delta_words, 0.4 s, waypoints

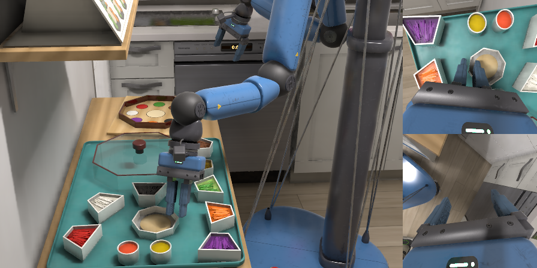R 98 563 1842, -32 93 16, -66 -34 66, 94. L -52 644 924, -11 91 -41, -96 0 27, 18. Base. Camera 1479, 0 44 90, 100 0 0

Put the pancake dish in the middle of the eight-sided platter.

R right 0 L left 3 down 22 near 4 tipaway 0 B500500500
